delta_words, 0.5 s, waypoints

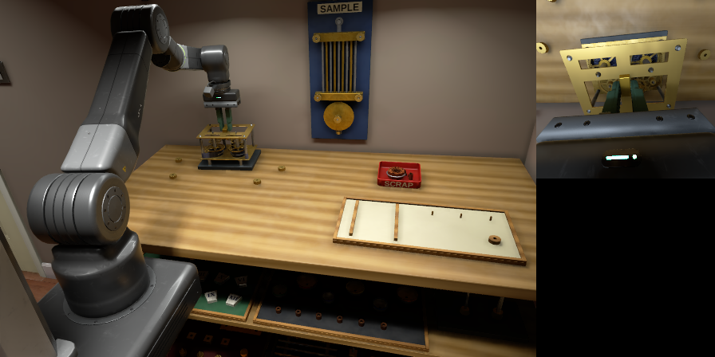R -178 462 1247, 0 100 0, -98 0 20, 16. Base. Camera 592, -4 47 88, 100 8 0

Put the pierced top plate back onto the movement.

R down 10 close 15
